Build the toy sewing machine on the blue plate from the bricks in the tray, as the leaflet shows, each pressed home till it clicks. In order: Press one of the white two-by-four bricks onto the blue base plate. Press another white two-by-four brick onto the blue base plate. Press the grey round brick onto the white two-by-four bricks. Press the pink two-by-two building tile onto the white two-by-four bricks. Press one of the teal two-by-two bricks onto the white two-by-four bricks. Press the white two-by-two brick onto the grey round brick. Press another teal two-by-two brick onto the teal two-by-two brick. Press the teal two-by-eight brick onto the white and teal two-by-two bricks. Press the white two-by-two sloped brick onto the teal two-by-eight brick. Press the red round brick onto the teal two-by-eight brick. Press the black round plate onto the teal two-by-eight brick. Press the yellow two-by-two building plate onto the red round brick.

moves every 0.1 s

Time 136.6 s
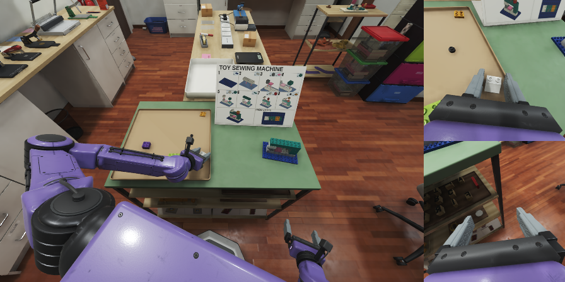C554 R589678274532557575592500461094e592609160 L492655349541560568586499449044e392588306 E523554

L500500500500500500460
L500500500500500500460
L500500500500500500460
L500500500500500500490
L500500500500500500490
L500500500500500500490
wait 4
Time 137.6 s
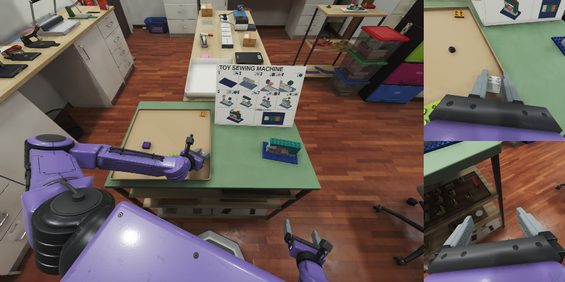C554 R589678274532557575592500461094e592609160 L492655349541561568586499449030e392588306 E523554

L500490500
L501480501500501500500e495494496
L509468507500505500500e495490498
L520462514500510500500e499491502
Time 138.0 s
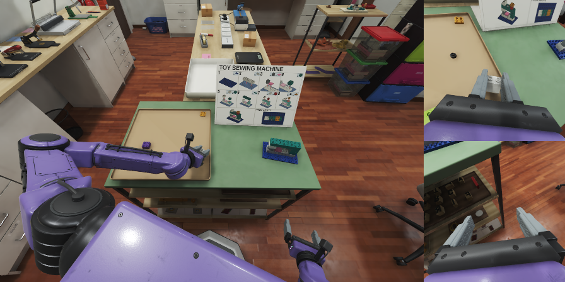C554 R589677274532557575592500461094e592609160 L493649350543561567585500447030e391586305 E523554

L533465525501516500500
L544471533500521500500
L550479537500524500500
L552484537500525499500
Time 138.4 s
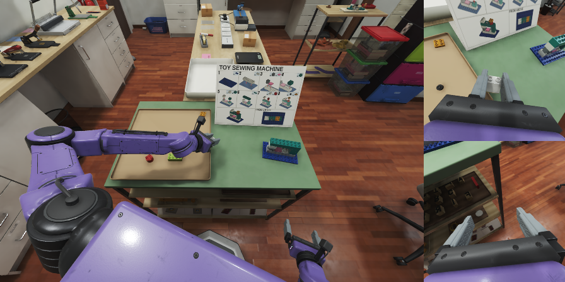C554 R589677274532557575592500461094e592609160 L506640360556561556571500429030e395585310 E523554

L552488533501526499500
L552489529501526499500
L553489523501526499500
L554488517500525499500
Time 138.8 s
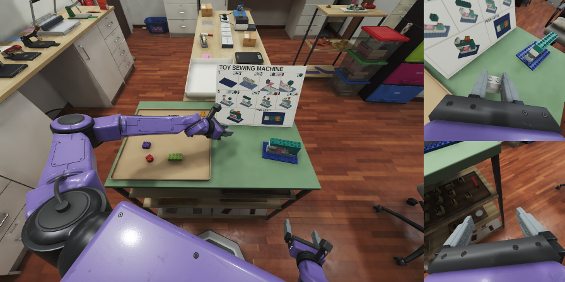C554 R589677274532557575592500461094e592609160 L523637369570561538547500412030e406583320 E523554

L555487510500525499500e546488527
L556487503501525500500
L557486494501525499500
L558485487501525499500
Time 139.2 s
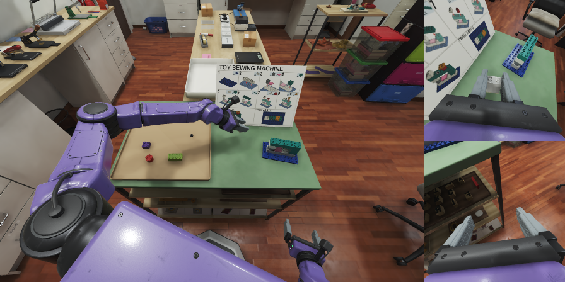C554 R589677274532557575592500461094e592609160 L541633370578560517522500402030e421580328 E523554

L558485479500525499500
L558486473500525499500
L558488469500524499500
L556490468501522499500
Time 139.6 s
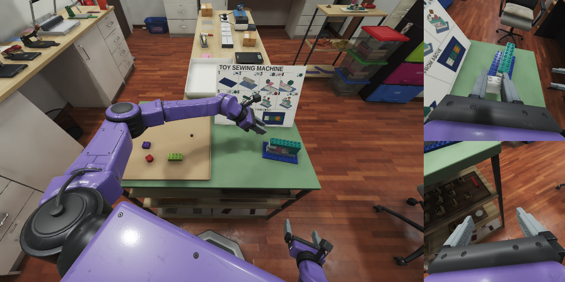C554 R589677274532557575592500461094e592609160 L560629362580560496495500400030e437583331 E523554

L549494471501518500500
L541500475500514500500
L529506482500509500500
L519511489
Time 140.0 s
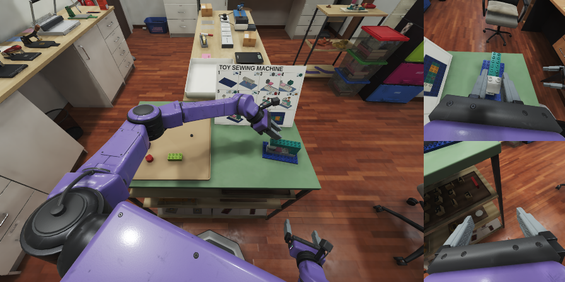C554 R589677274532557575592500461094e592609160 L572629354578560484479500402030e452585331 E523554

L510510495
L504507498
L501504499
hold
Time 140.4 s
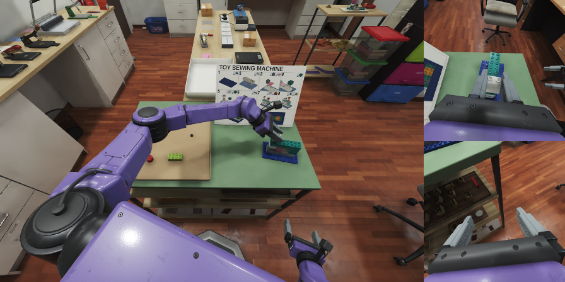C554 R589677274532557575592500461094e592609160 L574631353578560483479500402030e455587330 E523554

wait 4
L500500500
hold
hold
L500501500
L501501501
L501502501
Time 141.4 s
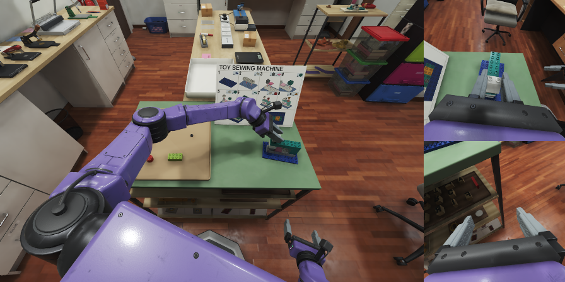C554 R589677274532557575592500461094e592609160 L574632353578560483479500402030e455587330 E523554

L501503501500499500500
L501504501
L500504500
L500504500
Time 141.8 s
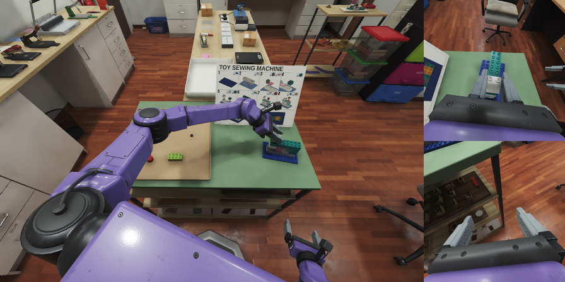C554 R589677274532557575592500461094e592609160 L575633354578560484479500402030e455587330 E523554

L500504500
L500504500
L500504500
L500507500
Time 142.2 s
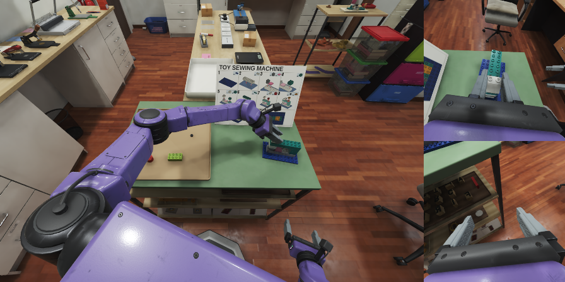C554 R589677274532557575592500461094e592609160 L575634354578560484479500402030e455588330 E523554

L500511500
L500515500
L500518500
L500516500
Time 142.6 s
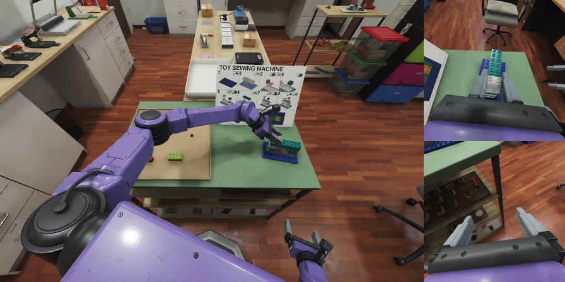C554 R589677275532557576592500461094e592609161 L575635354579559484479501402030e456589330 E523554

hold
L500516500
hold
hold
L500509500
